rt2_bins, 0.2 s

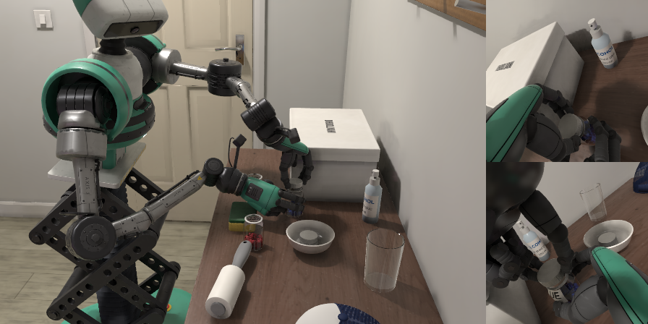R 527 -132 45, 73 51 -46, 57 -82 1, 40, tips 14 19 124, 24 73 125, 7 75 125, -10 43 56, -22 41 51. L 527 -131 95, 1 0 -100, -76 -65 0, 33, tips 16 -23 124, 24 -70 125, 6 -71 125, -10 -43 56, -22 -42 51. Camera 487 -1212 639, -8 91 -41, 100 8 -1

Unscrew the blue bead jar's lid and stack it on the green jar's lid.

0 128 128 128 128 128 128 188 129 128 128 128 127 128 128 127 128 128 128 128 128 128 128 128 128 138 128 127 119 208 128 128 128 128 128 128 128 128 128 128 128 128 128 128 128
